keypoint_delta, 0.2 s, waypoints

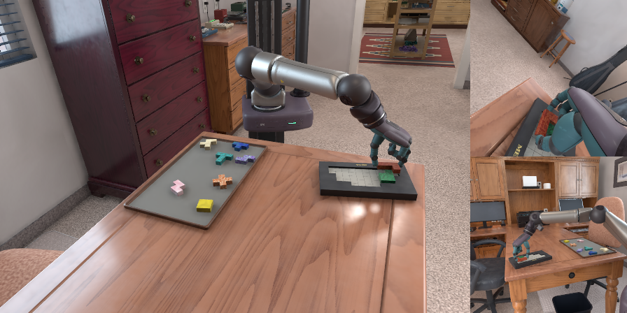R 382 503 799, 0 100 0, 99 0 -17, 32, tips 15 14 124, 15 77 125, 6 45 63, -10 43 56, -22 41 51. Camera 550, -3 50 87, 100 6 0

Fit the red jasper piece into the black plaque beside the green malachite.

R500508500514499498484499502t501514499i501487498m500499500r500500500l501499501
